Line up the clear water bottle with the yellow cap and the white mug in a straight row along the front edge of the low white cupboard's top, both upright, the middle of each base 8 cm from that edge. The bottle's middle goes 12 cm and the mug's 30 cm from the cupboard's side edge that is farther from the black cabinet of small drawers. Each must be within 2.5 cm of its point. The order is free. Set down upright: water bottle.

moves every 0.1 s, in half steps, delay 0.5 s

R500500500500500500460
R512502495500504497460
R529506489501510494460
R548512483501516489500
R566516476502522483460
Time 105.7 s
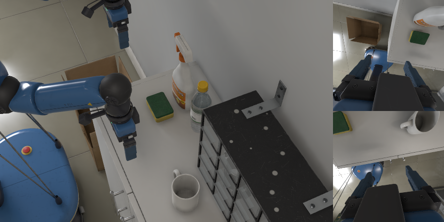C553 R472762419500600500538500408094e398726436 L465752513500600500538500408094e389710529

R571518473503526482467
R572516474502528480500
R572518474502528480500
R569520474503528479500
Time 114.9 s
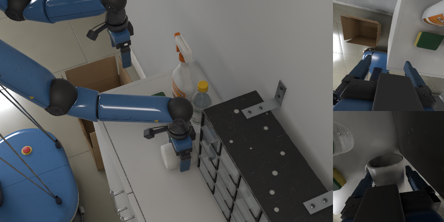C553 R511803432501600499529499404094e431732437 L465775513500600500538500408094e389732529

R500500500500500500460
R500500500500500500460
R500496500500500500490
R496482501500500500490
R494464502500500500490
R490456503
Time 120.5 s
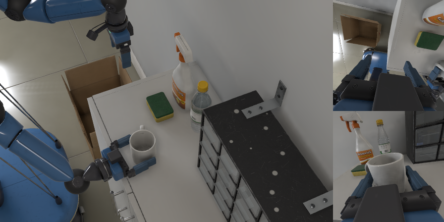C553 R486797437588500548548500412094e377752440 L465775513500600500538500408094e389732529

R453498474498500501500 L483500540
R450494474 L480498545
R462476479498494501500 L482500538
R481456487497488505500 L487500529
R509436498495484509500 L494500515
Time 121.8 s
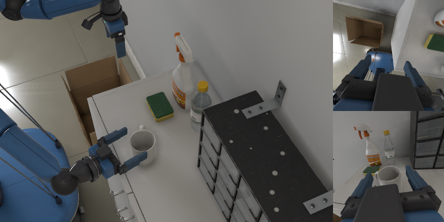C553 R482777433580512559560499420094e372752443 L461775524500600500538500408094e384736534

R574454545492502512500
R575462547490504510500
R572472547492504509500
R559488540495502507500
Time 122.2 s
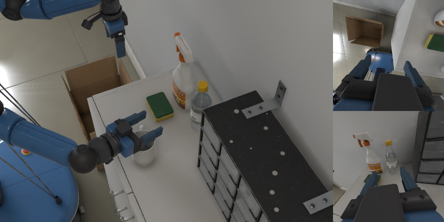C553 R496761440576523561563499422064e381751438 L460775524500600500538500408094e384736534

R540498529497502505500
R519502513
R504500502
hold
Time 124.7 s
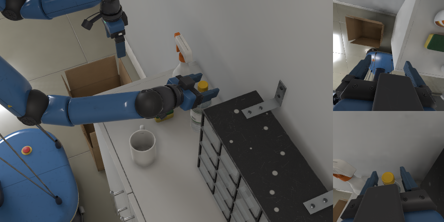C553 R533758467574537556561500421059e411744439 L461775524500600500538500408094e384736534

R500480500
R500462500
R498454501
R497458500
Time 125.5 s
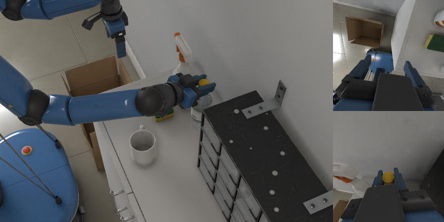C553 R534753467573538556561500421030e412744439 L461775524500600500538500408094e384736534

hold
hold
R476486499500498500500
R453474500500494500500
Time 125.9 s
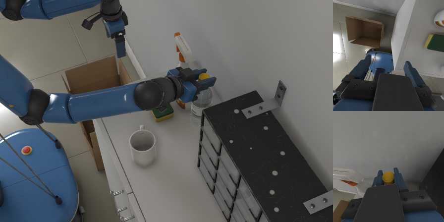C553 R534750467573538556561500421030e412744438 L461775524500600500538500408094e384736534

R436456491500490500500
R425438484502486499500
R419428481502484499500
R418428479500482500500
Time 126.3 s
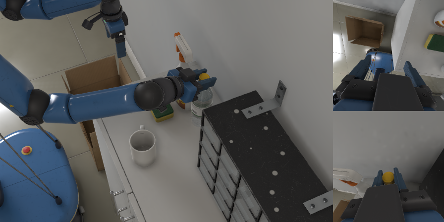C553 R533750467573538557561500421030e411744438 L461775524500600500538500408094e384736534

R415430482500482500500
R412438487500480500500
R406454500502480499500
R401474512502480499500
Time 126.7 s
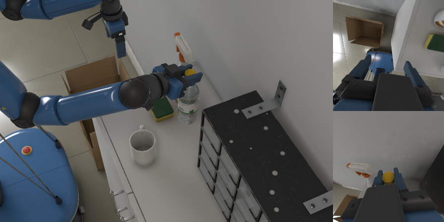C553 R516737464568537563568500427030e404747437 L461775524500600500538500408094e384736534

R404506528500480500500
R415534542500480500500
R428558551500482500500
R444574554500482500500
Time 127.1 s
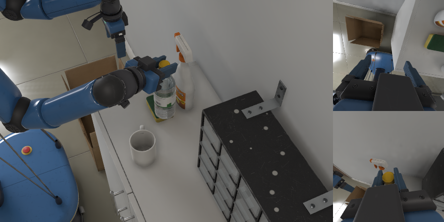C553 R497725461559537572577500437030e399748435 L461775524500600500538500408094e384736534

R455582553500482500500
R464584551501484502500
R472578541501486502500
R481570531500490500500
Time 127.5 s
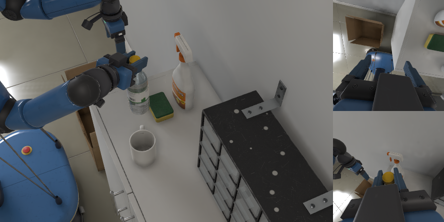C553 R480729468550537578585500447030e384751439 L460775524500600500538500408094e384736534

R490552516499494498500
R495534504
R499516498
hold
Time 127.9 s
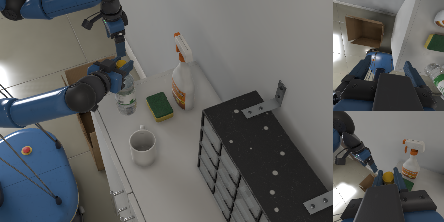C553 R471748479539537584591500458030e373752441 L461775524500600500538500408094e384736534

hold
R498500501500500500534
hold
hold
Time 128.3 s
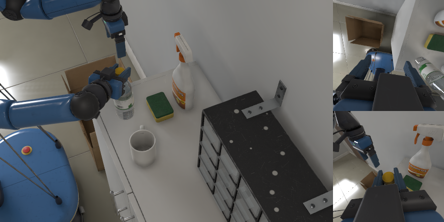C553 R470758482536537585592499461030e370752441 L461775524500600500538500408094e384736534

R500500500
hold
hold
R495496491
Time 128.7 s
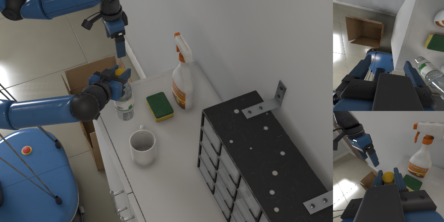C553 R470758482536537585592499461030e370752441 L460775524500600500538500408094e384736534

R491490476
R483482457
R474474441
R467470431501498502530
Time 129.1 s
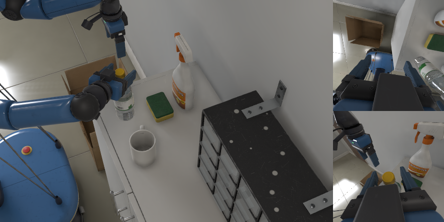C553 R470758482536537585592500461064e370752441 L460775524500600500538500408094e384736534

R459470428
R454472432500500500500
R452476439
R457480448
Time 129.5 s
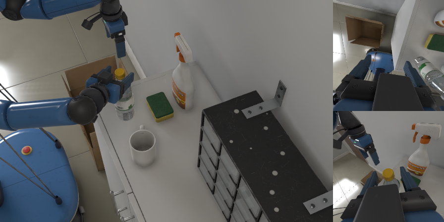C553 R467756475536537585592500461064e369751442 L461775524500600500538500408094e384736534

R468486461
R481492477
R491496492
hold
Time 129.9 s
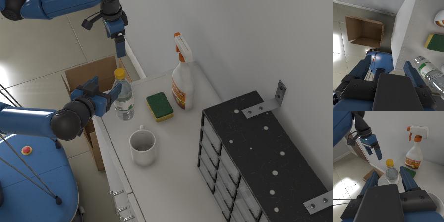C553 R458749460536537586592500461076e368751445 L461775524500600500538500408094e384736534

R500500500
hold
hold
hold
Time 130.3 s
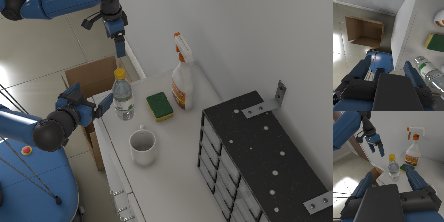C553 R452747453536537586592500461094e368751445 L460775524500600500538500408094e384736534

hold
hold
hold
hold
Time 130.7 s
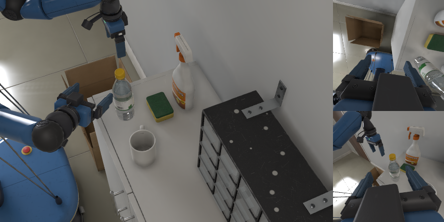C553 R451747453536537586592500461094e368751445 L460775524500600500538500408094e384736534

hold
hold
hold
hold
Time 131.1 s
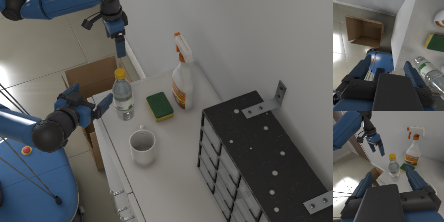C553 R451747453536537586592500461094e368751445 L461775524500600500538500408094e384736534

done
